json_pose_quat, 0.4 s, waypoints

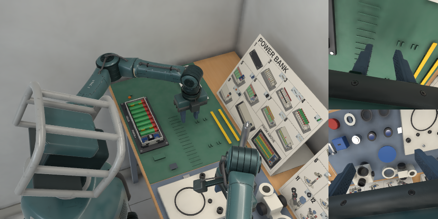R 376 -178 270, 0 0 -100, 0 100 0, 110. L 479 286 54, -1 0 -100, 100 0 -1, 40. Base. Camera 85 -511 1125, 23 61 -76, 93 -36 -1
{"right": {"position": [0.376, -0.178, 0.270], "rotation": [0.000, 0.000, 1.000, 0.000], "gripper": 0.110}, "left": {"position": [0.479, 0.286, 0.054], "rotation": [0.000, -0.706, -0.708, 0.003], "gripper": 0.040}, "base": [0.000, 0.000, 0.000]}

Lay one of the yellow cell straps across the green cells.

{"left": {"position": [0.587, 0.296, 0.053], "rotation": [-0.002, -0.706, -0.708, -0.002]}}
